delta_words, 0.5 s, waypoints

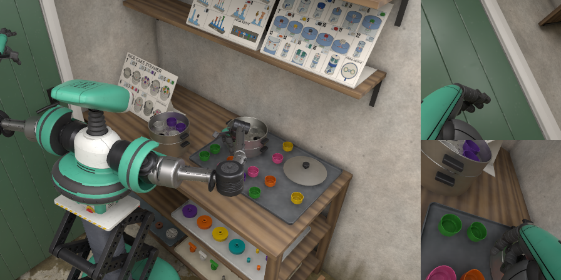R 83 1121 1336, 4 100 3, -34 -1 94, 41, tips 15 8 124, 15 85 125, 6 44 74, -10 40 66, -21 39 59. L -771 670 1412, 9 62 78, 20 75 -63, 96, tips 15 12 123, 21 -106 124, 4 -106 125, -13 -107 122, -28 -104 102. Base. Camera 2052, 0 63 78, 100 0 0

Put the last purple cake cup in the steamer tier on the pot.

R right 60 down 69 near 76 tipnear 3 ccw 29 tipleft 2 open 1t500500500i500500500m500500500r500500499l500500500 L right 0 B500500500
